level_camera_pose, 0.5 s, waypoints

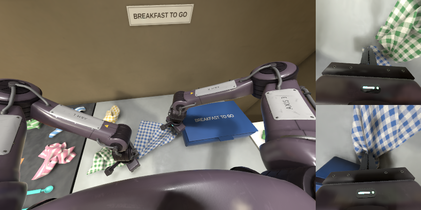R 100 641 288, 0 100 0, -62 0 79, 2. L -134 640 110, -1 100 0, -62 0 79, 2. Base. Head -8 52. Camera 667, 0 79 61, 100 0 0
R525660322500600500438500579002 L467660277499600500438500579002 B500500500 E500500

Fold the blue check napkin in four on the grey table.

R525660322501600500438500579030 L466660277499600500438500578004 B500501500
